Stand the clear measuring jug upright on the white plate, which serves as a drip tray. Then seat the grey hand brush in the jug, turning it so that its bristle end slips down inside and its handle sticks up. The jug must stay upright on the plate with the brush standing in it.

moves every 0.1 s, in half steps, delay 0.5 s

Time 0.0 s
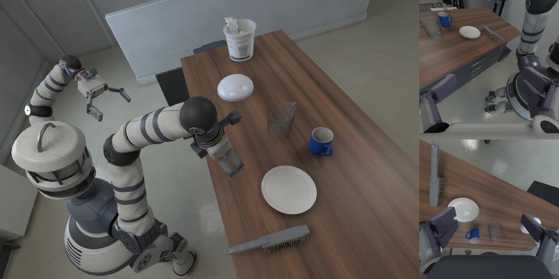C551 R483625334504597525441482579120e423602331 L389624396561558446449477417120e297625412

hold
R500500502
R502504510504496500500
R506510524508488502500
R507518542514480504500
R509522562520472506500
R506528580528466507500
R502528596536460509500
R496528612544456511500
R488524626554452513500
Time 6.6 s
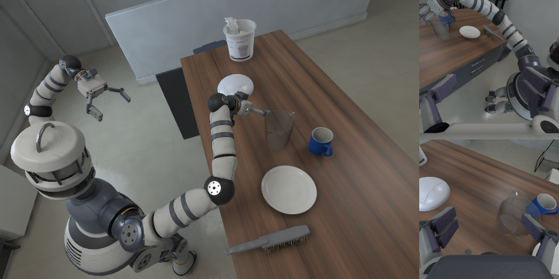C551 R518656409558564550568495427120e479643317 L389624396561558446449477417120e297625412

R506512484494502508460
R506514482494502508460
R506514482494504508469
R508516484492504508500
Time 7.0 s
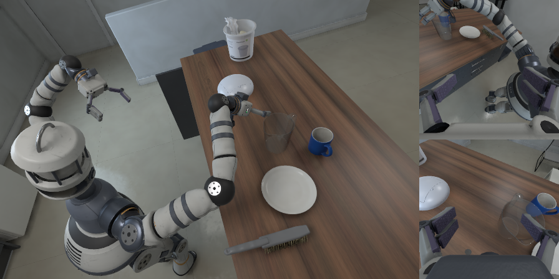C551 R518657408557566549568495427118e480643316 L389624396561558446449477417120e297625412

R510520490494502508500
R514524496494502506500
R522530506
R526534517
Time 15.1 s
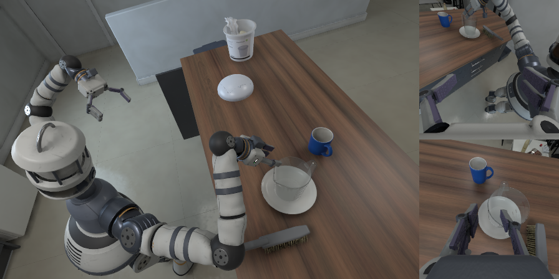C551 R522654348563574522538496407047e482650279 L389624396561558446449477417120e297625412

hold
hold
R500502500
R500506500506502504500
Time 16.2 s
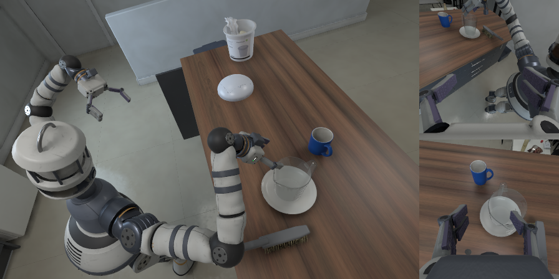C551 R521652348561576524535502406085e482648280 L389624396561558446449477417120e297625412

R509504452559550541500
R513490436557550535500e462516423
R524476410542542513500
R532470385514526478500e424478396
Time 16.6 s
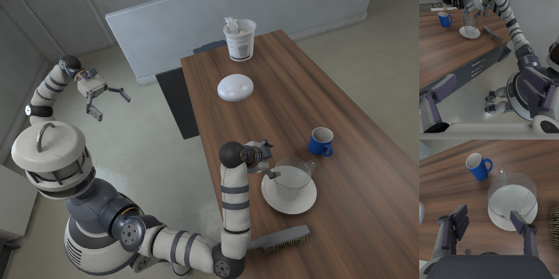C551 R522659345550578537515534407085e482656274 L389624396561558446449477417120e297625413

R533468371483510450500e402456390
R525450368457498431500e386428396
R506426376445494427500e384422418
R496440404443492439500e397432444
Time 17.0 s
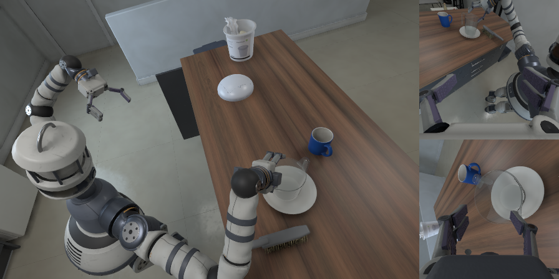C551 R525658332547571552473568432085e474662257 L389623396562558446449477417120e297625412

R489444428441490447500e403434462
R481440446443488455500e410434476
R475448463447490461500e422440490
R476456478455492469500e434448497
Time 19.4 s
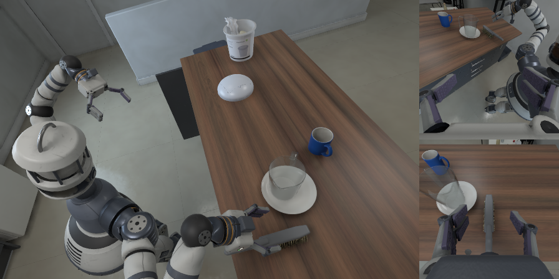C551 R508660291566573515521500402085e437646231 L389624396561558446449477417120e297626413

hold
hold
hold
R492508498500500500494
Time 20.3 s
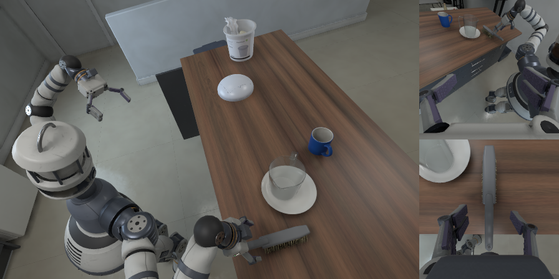C551 R498677289540591509521500402085e439647231 L389624396561558446449477417120e297626413

R510548502
R514542502
R512530502
R508518502
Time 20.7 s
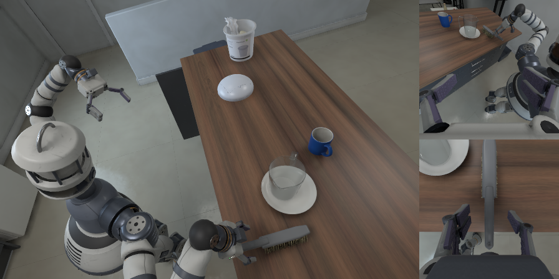C551 R493684288540591509521500402056e435653228 L389624396561558446449477417120e297625413

hold
R502502500
hold
hold
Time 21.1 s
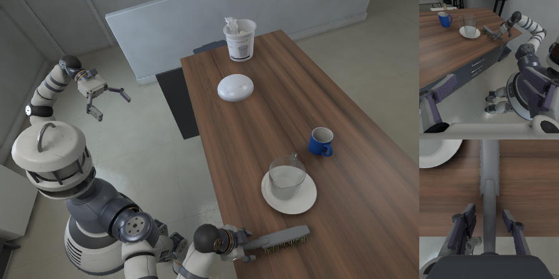C551 R495693288540591509521500402055e436656228 L389624396561558446449477417120e297625413

hold
R500500500500500500460
R500500500500500500460
R500500500500500500460
hold
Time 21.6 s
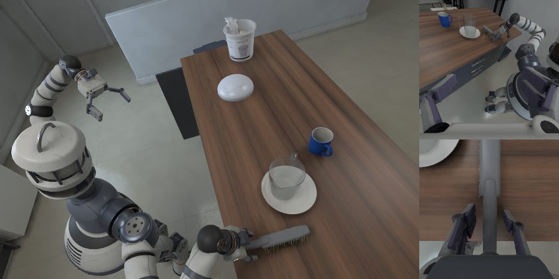C551 R496695289540591509521500402055e437656228 L389624396561558446449477417120e297625413

hold
R500500500500500500460
R500500500500500500479
hold
R500496500
R500490500
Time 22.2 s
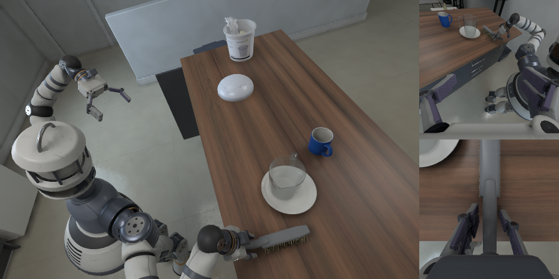C551 R496695289540591509521500402021e437656228 L389624396561558446449477417120e297625413

R500476500
R500460500
R500446500
R500438502
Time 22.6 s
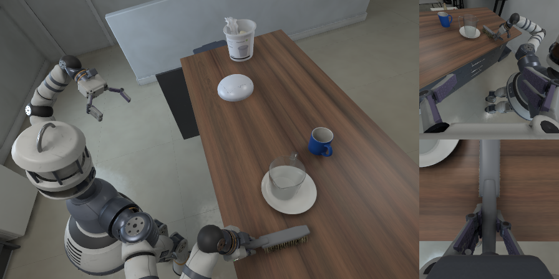C551 R496695289540591509521500402020e437656228 L389624396561558446449477417120e297625413

R500444502e512484508
R500460500
R502476500
hold
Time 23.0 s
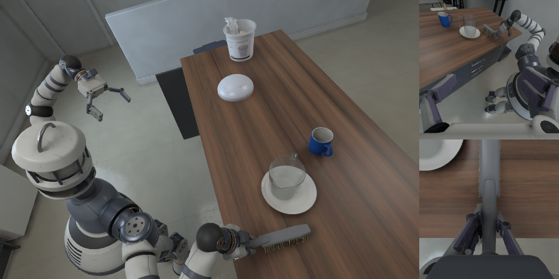C551 R496688288539592509521500402020e438655229 L389624396561558446449477417120e297625413

hold
hold
hold
R504492506504500494500
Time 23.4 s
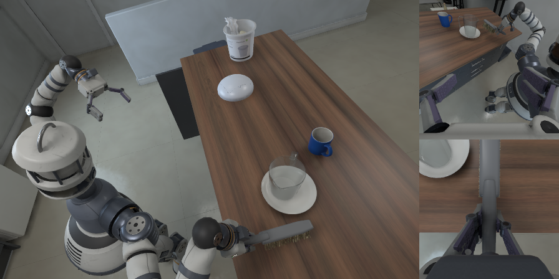C551 R496680289539592509522500402020e440653230 L389624396561558446449477417120e297626413

R508486516510500492500
R515472532520504490500
R523460546530510489500
R531446559542518489500
R533436563552524489500e522508508
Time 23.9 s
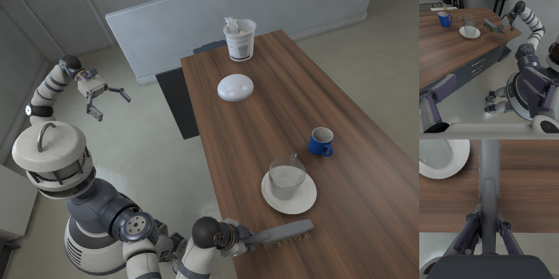C551 R496679289539592509521500402020e441652230 L389624396561558446449477417120e297626413

R535430563560528493500e522508510
R533428559562530497500e522508510
R531428555562528501500e526512515
R531426551562530505500e524508514
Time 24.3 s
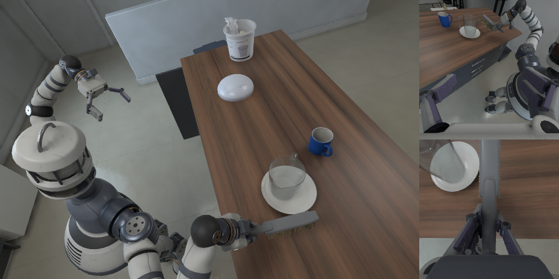C551 R499673296545587520517514402020e443654231 L389624396561558446449477417120e297626413

R531424547564528509500e524508514
R529426543562526513500e534514521
R527426537562524515500e545530529
R525430535560524519500e553534539
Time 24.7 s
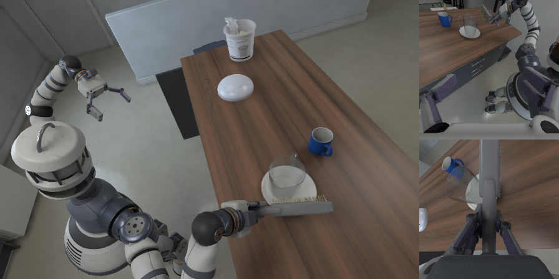C551 R506660308553574542499550413020e449655234 L389624396561558446449477417120e297625413

R525432531560522521500e551532543
R523436528558520525500e547528543
R524438522557520527500e539520539
R522440520555518529500e531510535
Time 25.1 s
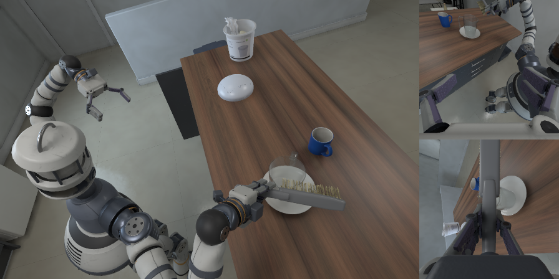C551 R512645317557557559478580443020e455657237 L389623396561558446449477417120e297625413

R522446518555518533500e523506526
R520452514553516535500
R518452510553516537500
R516460508551514541500
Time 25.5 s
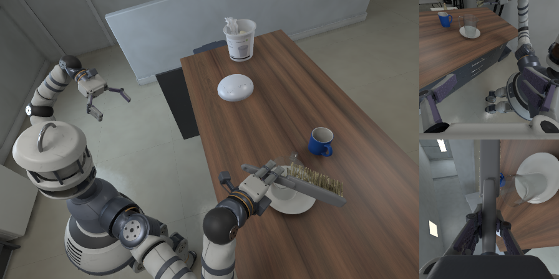C551 R518631323558540571454588488020e467664248 L389623396561558446449477417120e297625413

R516466508549514543500
R514470506547512545500
R510476504545512545500
R508482500541512545500
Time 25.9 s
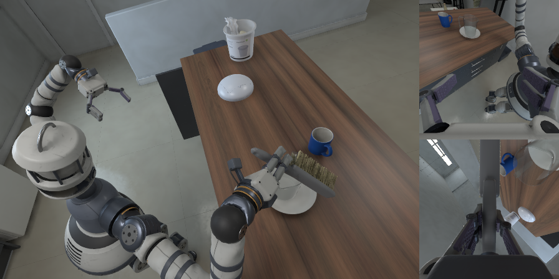C551 R521622326558528577436574521020e471664252 L389623396561558446449477417120e297625413

R506488500535510541500
R504494500527508533500
R500498500518506522500
R498498500510504514500
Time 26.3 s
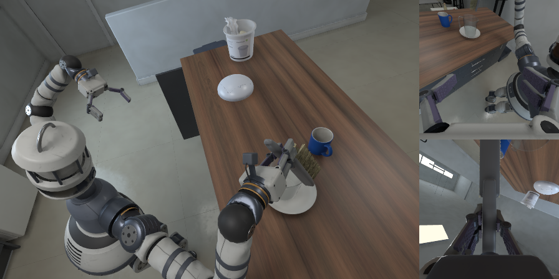C551 R524616327557520580421539546020e473663254 L389624396561558446449477417120e297625413

hold
hold
R500500500502500500500
hold
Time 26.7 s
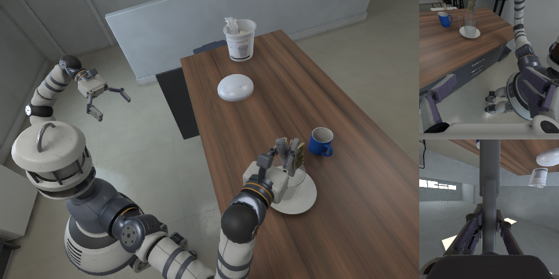C551 R526614327557517581418506557020e473663255 L389624396561558446449477417120e297625413

hold
R500498500
R500504500
R500514502
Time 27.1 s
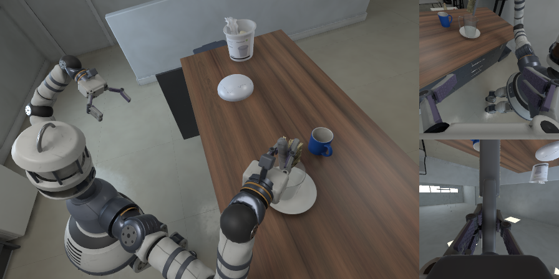C551 R525614327557517580418501558020e473663255 L389624396561558446449477417120e297625413

R502532502498500500500
R504554504498500502500
R504572504498500502500
R504584506496500504500e461522455
R504590506e463520461
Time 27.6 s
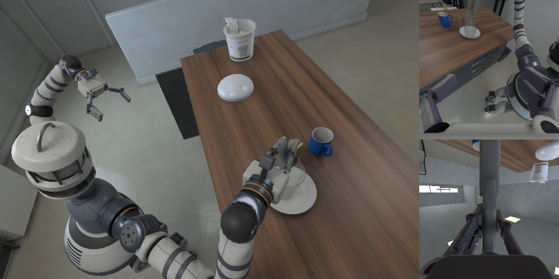C551 R525614328557517581418500558020e473663255 L389624396561558446449477417120e297625413

R504590506e465518467
R504588506496498502500
R504582506494498504500
R502570504
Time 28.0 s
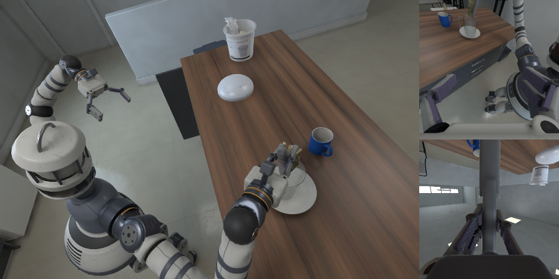C551 R526626329557518580419500558020e467668247 L389624396561558446449477417120e297625413

R502560502
R500542502
R500526502
R500512500
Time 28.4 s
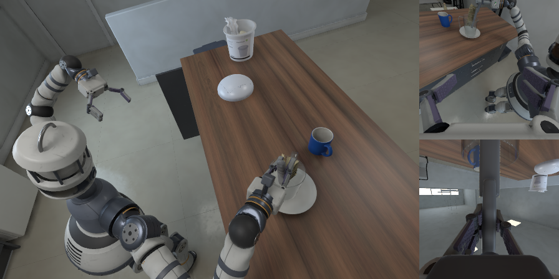C551 R527641330557520580419500558020e461671242 L389624396561558446449477417120e298626413

hold
hold
hold
hold
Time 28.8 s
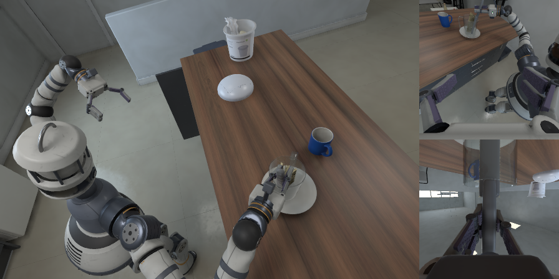C551 R528653331556522580418500558020e457674239 L389624396561558446449477417120e297626413

R500500500500500500500
hold
hold
hold
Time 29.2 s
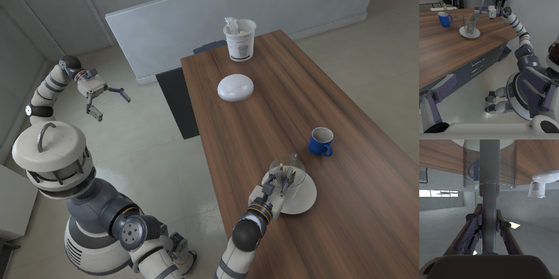C551 R527654331556521580418500557020e457674239 L389624396561558446449477417120e298626413

hold
hold
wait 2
R500500500500500500540
R500500500500500500540
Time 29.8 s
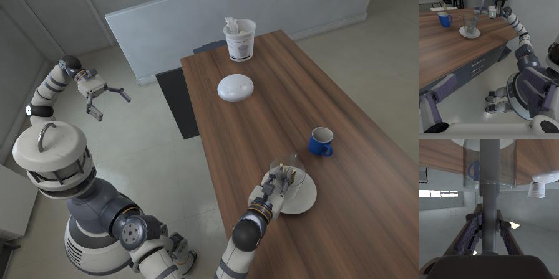C551 R527654331556521580418500557020e457674239 L389624396561558446449477417120e298626413

R500500500500500500540
R500500500500500500540
R500500500500500500540
R500500500500500500539
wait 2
R500500500500500500506
R498500496
R492502488498500502509
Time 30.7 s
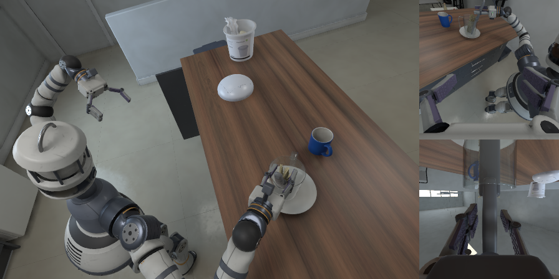C551 R527654331556521580418500557059e457674239 L389624396561558446449477417120e298626413

R481498472
R467490453498500502505
R457484437
R449480427500500500504
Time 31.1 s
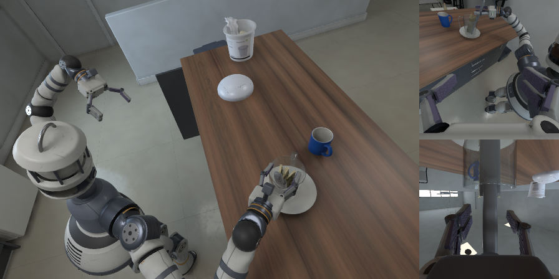C551 R527654331556521580418500557071e457674239 L389624396561558446449477417120e298626413

R447480427
R453482435
R465486449
R477490466e478506492
